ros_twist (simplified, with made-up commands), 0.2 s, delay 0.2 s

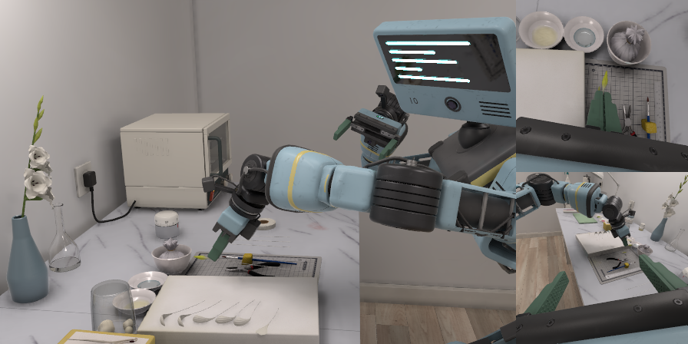R 418 -53 241, 42 86 -29, 89 -32 34, 110. L 709 237 71, 53 -9 -84, -14 -99 1, 1. Camera 428 1247 513, 18 -95 -25, -98 -17 -3

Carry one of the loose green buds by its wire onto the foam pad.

right_twist: {linear: {x: 0.000, y: 0.000, z: 0.000}, angular: {x: 0.00, y: 0.00, z: 0.00}}
right_gripper: {position: 0.110}
left_twist: {linear: {x: -0.013, y: 0.144, z: -0.010}, angular: {x: 0.04, y: 0.01, z: 0.42}}
left_gripper: {position: 0.005}
